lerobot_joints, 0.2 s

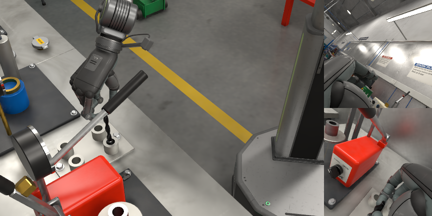R joints -11 69 100 42 -49 52, 506 -686 122, 12 9 -99, 84 -54 5, 1, tips 21 42 128, 22 67 129, 7 54 74, -12 51 66, -26 50 61. L joints -4 14 100 24 11 61, 630 332 194, 83 -56 3, -49 -76 -43, 114, tips 18 13 147, 25 -124 148, 5 -124 149, -15 -125 145, -33 -123 122. Torso joints 917. Camera 1212 -440 855, -71 -10 -69, -13 99 -1
{"right_j1.pos": -10.6, "right_j2.pos": 68.6, "right_j3.pos": 100.3, "right_j4.pos": 42.4, "right_j5.pos": -49.5, "right_j6.pos": 52.5, "right_grip.pos": 1, "right_thumb_x.pos": 20.7, "right_thumb_y.pos": 41.9, "right_thumb_z.pos": 127.7, "right_index_x.pos": 22.0, "right_index_y.pos": 67.2, "right_index_z.pos": 128.8, "right_middle_x.pos": 7.2, "right_middle_y.pos": 54.0, "right_middle_z.pos": 74.2, "right_ring_x.pos": -12.0, "right_ring_y.pos": 51.0, "right_ring_z.pos": 66.3, "right_little_x.pos": -26.4, "right_little_y.pos": 50.1, "right_little_z.pos": 60.5, "left_j1.pos": -4.2, "left_j2.pos": 14.5, "left_j3.pos": 100.1, "left_j4.pos": 23.5, "left_j5.pos": 11.0, "left_j6.pos": 61.1, "left_grip.pos": 100, "left_thumb_x.pos": 17.9, "left_thumb_y.pos": 12.6, "left_thumb_z.pos": 147.0, "left_index_x.pos": 25.1, "left_index_y.pos": -124.1, "left_index_z.pos": 148.4, "left_middle_x.pos": 4.8, "left_middle_y.pos": -124.5, "left_middle_z.pos": 149.1, "left_ring_x.pos": -14.9, "left_ring_y.pos": -125.3, "left_ring_z.pos": 144.7, "left_little_x.pos": -33.4, "left_little_y.pos": -123.0, "left_little_z.pos": 122.4, "t1.pos": 916.9}

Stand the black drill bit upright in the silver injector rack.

{"right_j1.pos": -10.8, "right_j2.pos": 68.8, "right_j3.pos": 100.5, "right_j4.pos": 42.5, "right_j5.pos": -49.6, "right_j6.pos": 52.8, "right_grip.pos": 2, "right_thumb_x.pos": 20.7, "right_thumb_y.pos": 41.0, "right_thumb_z.pos": 127.6, "right_index_x.pos": 22.0, "right_index_y.pos": 68.2, "right_index_z.pos": 128.6, "right_middle_x.pos": 7.3, "right_middle_y.pos": 54.0, "right_middle_z.pos": 74.2, "right_ring_x.pos": -12.4, "right_ring_y.pos": 50.6, "right_ring_z.pos": 66.5, "right_little_x.pos": -25.9, "right_little_y.pos": 50.2, "right_little_z.pos": 60.7, "left_j1.pos": -4.2, "left_j2.pos": 14.5, "left_j3.pos": 100.2, "left_j4.pos": 23.7, "left_j5.pos": 11.0, "left_j6.pos": 61.0, "left_grip.pos": 100, "left_thumb_x.pos": 17.9, "left_thumb_y.pos": 12.6, "left_thumb_z.pos": 147.0, "left_index_x.pos": 25.1, "left_index_y.pos": -124.1, "left_index_z.pos": 148.4, "left_middle_x.pos": 4.8, "left_middle_y.pos": -124.5, "left_middle_z.pos": 149.1, "left_ring_x.pos": -14.9, "left_ring_y.pos": -125.3, "left_ring_z.pos": 144.7, "left_little_x.pos": -33.4, "left_little_y.pos": -123.0, "left_little_z.pos": 122.4, "t1.pos": 916.7}
